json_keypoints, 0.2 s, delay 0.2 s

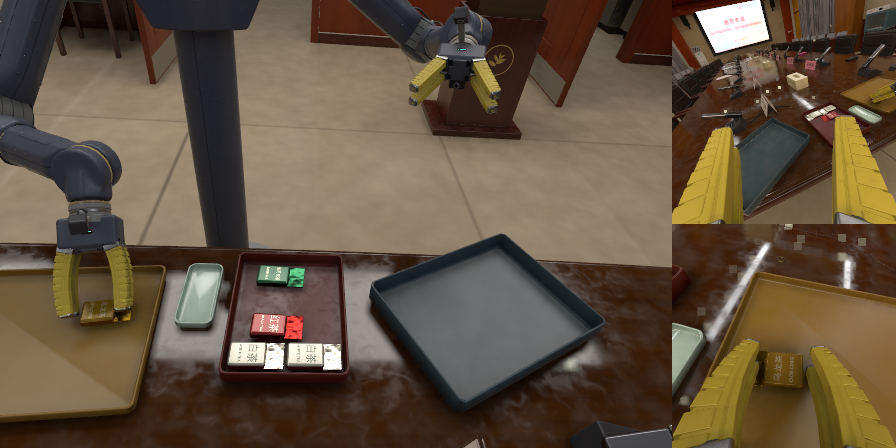R 697 -185 810, 74 2 -68, 2 -100 0, 62. L 528 449 1086, 87 -45 -20, -48 -87 -11, 110. Camera 1220 64 1426, -73 20 -65, 20 98 8
{"right": {"points": [608.4, -186.9, 891.5, 695.9, -143.9, 810.5, 697.6, -225.9, 810.3]}, "left": {"points": [423.2, 502.6, 1109.7, 496.8, 391.9, 1078.4, 558.6, 505.5, 1092.9]}}

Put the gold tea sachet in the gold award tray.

{"right": {"points": [608.0, -186.7, 896.1, 695.7, -144.3, 815.0, 697.3, -225.7, 815.0]}, "left": {"points": [423.1, 502.7, 1109.7, 496.7, 392.1, 1078.4, 558.6, 505.7, 1092.9]}}
